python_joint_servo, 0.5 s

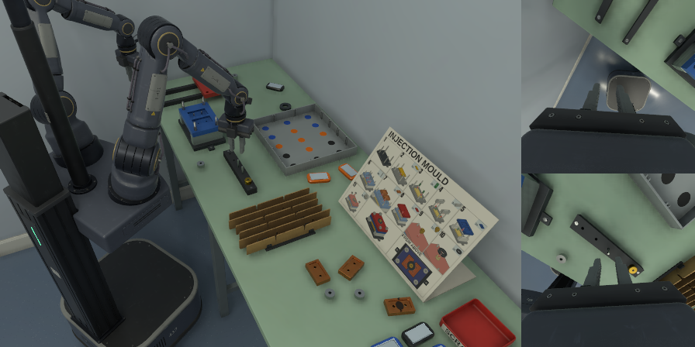R joints -32 27 -53 115 4 42 -36, 390 -298 109, 0 0 -100, 28 -96 0, 26. L joints 7 21 4 102 -25 58 11, 442 270 156, 0 -1 -100, 0 -100 1, 30. Torso joints 503. Base. Camera -502 -1065 1058, 59 44 -67, 60 -80 0
right.servo_j([-0.553, 0.470, -0.929, 2.004, 0.062, 0.732, -0.625])
right.gripper.move(0.026)
left.servo_j([0.119, 0.369, 0.075, 1.788, -0.439, 1.015, 0.192])
left.gripper.move(0.030)
torso.move(0.503)
base.move(0.000, 0.000, 0.000)

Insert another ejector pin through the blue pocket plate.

right.servo_j([-0.408, 0.574, -0.818, 2.032, 0.142, 0.586, -0.696])
